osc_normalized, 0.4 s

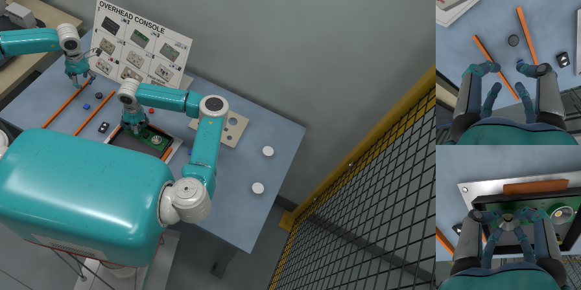R 380 15 41, -1 0 -100, -90 -43 1, 32, tips 0 -23 123, 22 0 122, 0 22 123, -23 0 122. L 484 255 108, -1 1 -100, 6 -100 -1, 40, tips 0 27 123, 26 0 123, 0 -27 123, -26 0 123. Base. Camera -267 -319 1166, 50 1 -86, 21 -97 12

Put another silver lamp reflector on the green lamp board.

[0.000, 0.000, -0.068, -0.004, 0.002, 0.000, 0.74, 0.000, 0.000, 0.000, 0.000, 0.000, 0.000, 0.000, 0.000, 0.000, 0.000, 0.000, 0.000, 0.000, 0.000, 0.000, 0.000, 0.000, 0.000, 0.37, 0.000, 0.000, 0.000, 0.000, 0.000, 0.000, 0.000, 0.000, 0.000, 0.000, 0.000, 0.000, 0.000, 0.000, 0.000]
